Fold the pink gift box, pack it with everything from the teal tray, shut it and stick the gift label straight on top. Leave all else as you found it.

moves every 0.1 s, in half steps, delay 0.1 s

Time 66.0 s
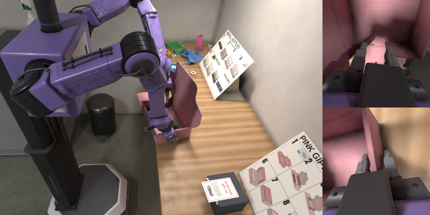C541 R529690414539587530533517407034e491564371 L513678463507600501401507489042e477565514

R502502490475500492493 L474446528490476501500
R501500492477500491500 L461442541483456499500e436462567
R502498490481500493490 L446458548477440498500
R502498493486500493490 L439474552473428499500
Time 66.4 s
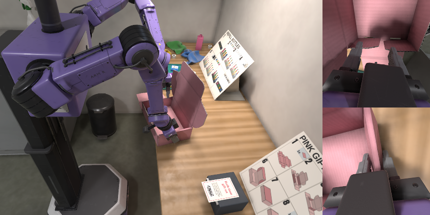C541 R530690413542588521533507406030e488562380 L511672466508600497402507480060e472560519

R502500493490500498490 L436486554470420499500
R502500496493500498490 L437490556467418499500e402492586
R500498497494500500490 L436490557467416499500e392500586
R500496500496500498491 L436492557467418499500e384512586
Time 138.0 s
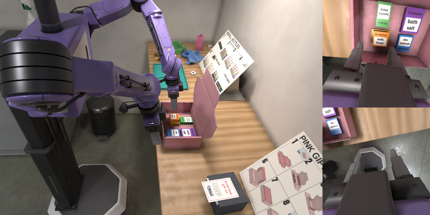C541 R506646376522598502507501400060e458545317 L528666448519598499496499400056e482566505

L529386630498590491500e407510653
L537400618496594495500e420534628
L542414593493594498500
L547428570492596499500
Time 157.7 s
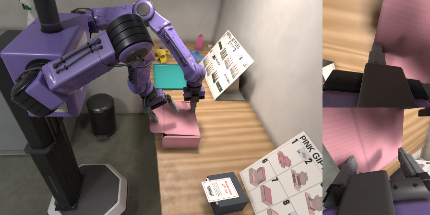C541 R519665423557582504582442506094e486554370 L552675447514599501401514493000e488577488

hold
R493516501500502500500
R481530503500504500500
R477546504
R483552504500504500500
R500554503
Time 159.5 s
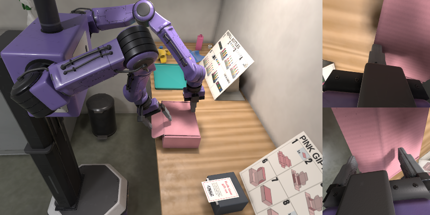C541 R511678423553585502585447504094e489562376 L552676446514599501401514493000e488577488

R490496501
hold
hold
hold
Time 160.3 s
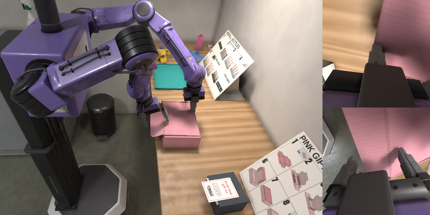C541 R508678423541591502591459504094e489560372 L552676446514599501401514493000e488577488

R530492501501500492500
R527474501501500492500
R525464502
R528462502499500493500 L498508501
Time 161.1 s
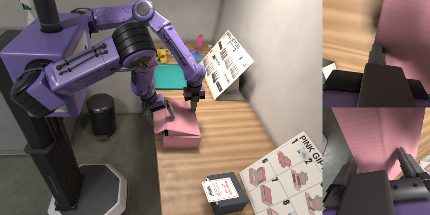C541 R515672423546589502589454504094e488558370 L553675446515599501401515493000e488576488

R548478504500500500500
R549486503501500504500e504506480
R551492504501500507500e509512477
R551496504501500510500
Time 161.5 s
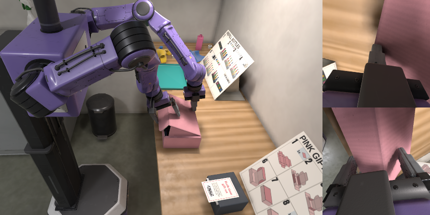C541 R521669424545589502589455504094e488557369 L553674446515599501401515493000e488576488

R548500504499500514500
R545504504500500518500
R542506503500500521500
R531508502499500524500
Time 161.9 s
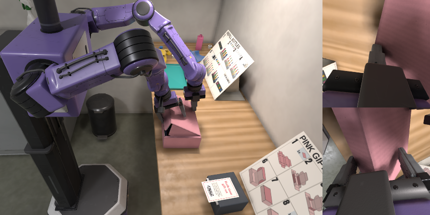C541 R527669424538592501592462505094e490560366 L553674446515599501401515493000e488576488

R515510503499500527500
R501514502501500528500
R493514501500500531500 L494518502
R487518500500500531500 L495500504
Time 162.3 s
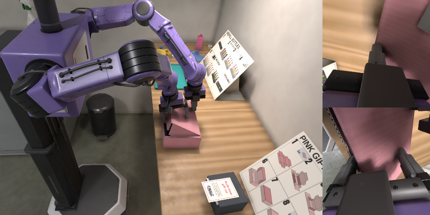C541 R529671424526597501596474505094e492565363 L553674446515599501401515493000e488576488

R484520500499500533500 L499480508500502503530
R482524500499500533500 L501460528
R479526500499500533500 L500444552500502500500e485462550
R476530499499500530500 L499436579500502497500e476454570
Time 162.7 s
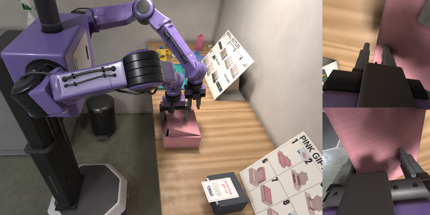C541 R527673424512599500599488505094e494569361 L553671448514599501401514494030e487575490

R479530500 L499434598500502494500
R484522500 L498436609500504494500
R490510501 L497440608
R492494499 L496454582
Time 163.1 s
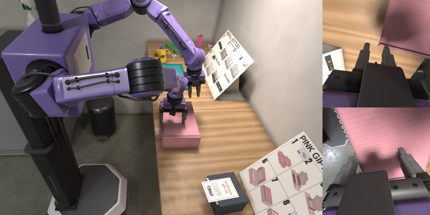C541 R525676424502600500600498505094e495574361 L553662462517599501402517495030e483567500

R493476501e499496490
R500440500500500503500
R508412501
R509420498
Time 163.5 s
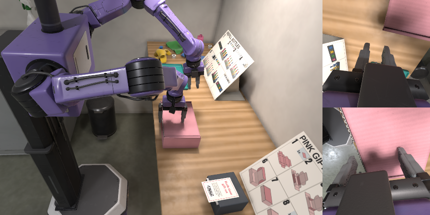C541 R524672424501600500600499505094e495573359 L553657470517599501402517496030e479564508

R504446499
hold
hold
hold
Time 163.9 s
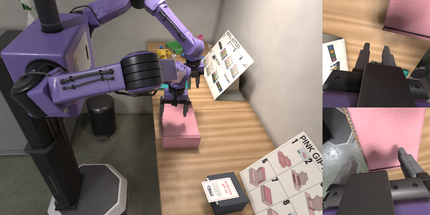C541 R525663424500600500600500505094e493568358 L552657470517599501402517496030e479564508

hold
L500500500
R500500500
hold
R505502493502500499500
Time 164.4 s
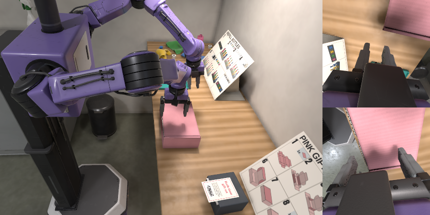C541 R525663424500600500600500505094e493568358 L553657470517599501402517496030e480564508

R511506482503498497500e497494487
R518510466507494496500e492484478
R527512448512490492500e487474469
R537514429517488489500e481464456
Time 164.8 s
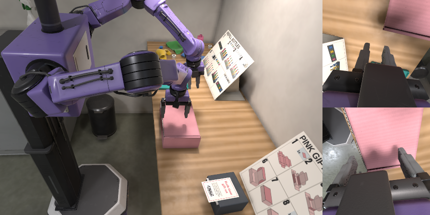C541 R527664421501600502600499506094e493568356 L553657470517599501402517496030e480564508

R545514411520486483500e475458445
R551512393523484478500e467454436
R552506377525482471500e459450427
R552498364527482464500e451450421
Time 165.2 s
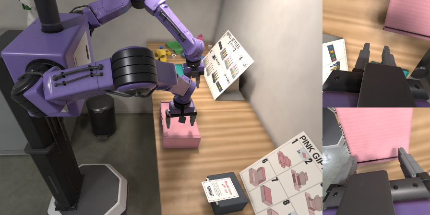C541 R533667409509599512599490513094e490562349 L553657470517599501402517496030e480564508

R550488352526482457500e441450416
R545478346528484450500e433454412
R538470341524488442500e426458410
R527462340522494437500e422464411
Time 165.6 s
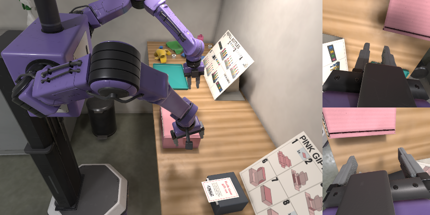C541 R541665387527592528592467519094e482555337 L553657470517599501402517496030e480564508

R515456342515498432500e419472414
R502452348511504430500e418480420
R492450357507510431500e420488424
R482450365501516433500e424494433
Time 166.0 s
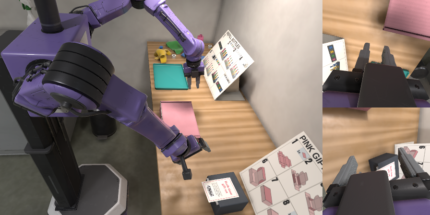C541 R543659364556575536575436516094e470550323 L553657470517599501402517496030e480564508

R474454380496520440500e431500441
R469460393493524448500e437506448
R468468409491524455500e447510456
R468476425491522465500e456512464
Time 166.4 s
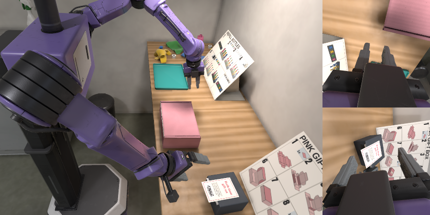C541 R540652346579554529554416510094e459550313 L553657470517599501402517496030e480564508

R472482442492518472500e467510473
R479488460494514481500e479508481
Re488506489
R495496488
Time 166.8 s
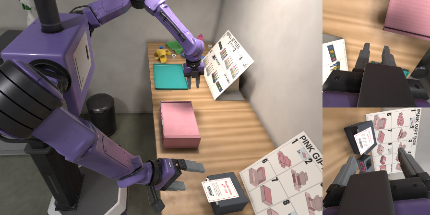C541 R535649337588543520543410509094e453551308 L553657470517599501402517496030e480564508

hold
hold
R500500500
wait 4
R497500503
hold
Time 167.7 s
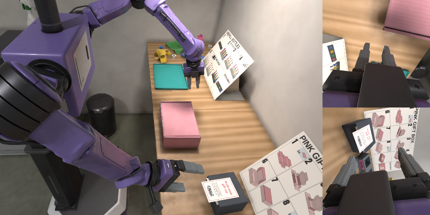C541 R535649337589542518541409508094e452551308 L553657470517599501402517496030e480564508

hold
hold
hold
R506524500500500500460 L468492478499500508503
R511550501500502500460 L435486455497498518500
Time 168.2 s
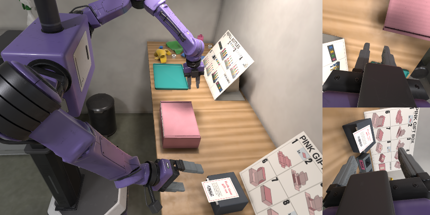C541 R535649337589542518541409508094e452551308 L553657470517599501402517496030e480564508

R517574501500502500460 L405478434496498527495e491472489
R521584500500502500469 L397476428499496530500e491472487
R521588500e535592470 L419480442499498524500e494480487
R520586502e529590475 L450488466500498516500e498490491
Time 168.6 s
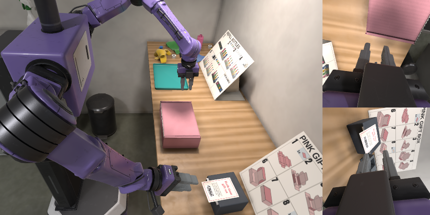C541 R537659337589542518541409508030e457560305 L540654462505600500400505494028e478560507

R513564502
hold
R503516500
L497500500
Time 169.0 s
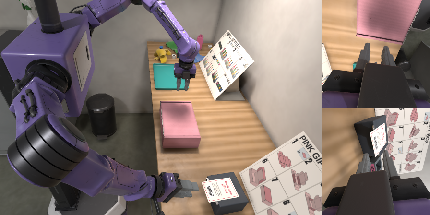C541 R540668337589542518541409508030e461571302 L536653459501600500400501494028e478559505

hold
hold
hold
hold
R519514507
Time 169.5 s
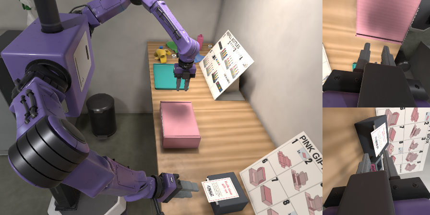C541 R540669337589542518541409508030e461571302 L536653459500600500400500494028e478559505

R539526512500498500500
R554534514
R561532516
R561524516
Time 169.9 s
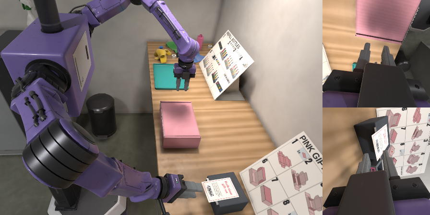C541 R545672339589542518541409509030e464574303 L536653459501600500400500494028e478559505

R557514514
R544506512
R531500508
R517500504
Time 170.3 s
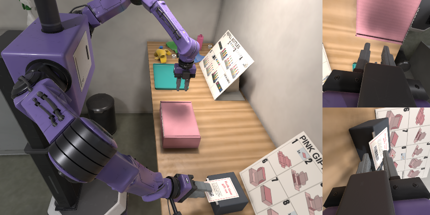C541 R553675341589542518541409508030e471577307 L536653459500600500400500494028e478559505

hold
hold
R502500499500500500470
hold
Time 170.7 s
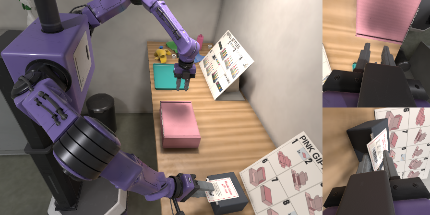C541 R555675341589542518541409508030e473577309 L536653459500600500400500494028e478559505

R500500500
hold
R497504500
R497492500e489490493
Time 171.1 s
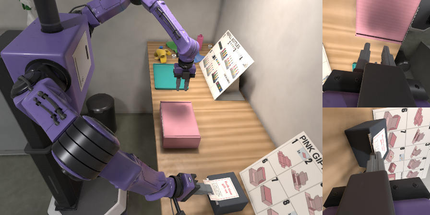C541 R555674341589541519540409508000e472577309 L536653459501600500400500494028e478559505

R500478500e485482492
R501460502
R503444500
R503438500
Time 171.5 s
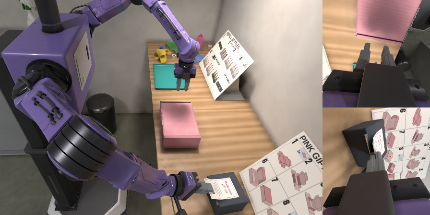C541 R555671341589542519541409508000e471576308 L536653459500600500400500494028e478559505

R504430502
R504420502e465442499
R504412502e460438500
R503426500e466450500
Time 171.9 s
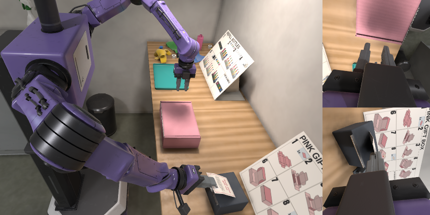C541 R556660341589542518541409509000e467568307 L536653459500600500400500494028e478559505

Re476466499
hold
hold
hold
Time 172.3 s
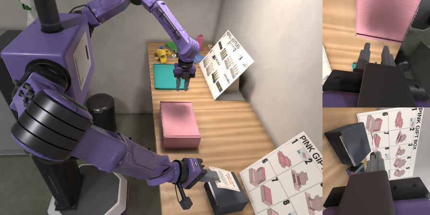C541 R556653341589542518541409509000e463562307 L536653459500600500400500494028e478559505

R500500500
R497500508
R483500548500502500500
R468500595500504500500e548472556
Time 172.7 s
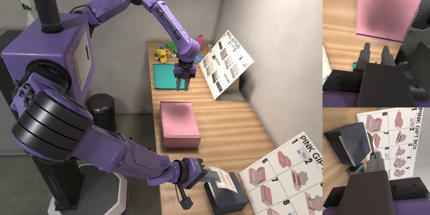C541 R556653342589542518541409508000e463562307 L536653459500600500400500494028e478559505

R456502637500506500500e569470581
R449502659497508500500e579474599
R444504666498508501500e582482609
R443504667498508501500e581490620
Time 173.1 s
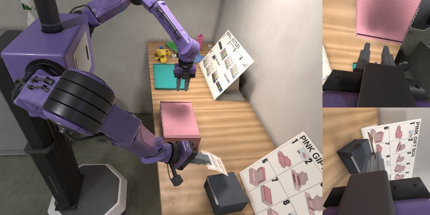C541 R550652360589542516541409507000e471558316 L536653459500600500400500494028e478559505

R441506666500508500500e578498625
R441506666500508500500e571506636
R441506666e562512641
R441504668500506500500e552518645
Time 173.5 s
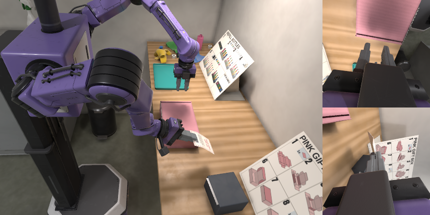C541 R542653385590542512542409506000e482557335 L536653459500600500400500494028e478559505

R441504668500506500500e541522647
R443504667500508500500e531528644
R445510657501508502500e518530645
R448518642e502528651
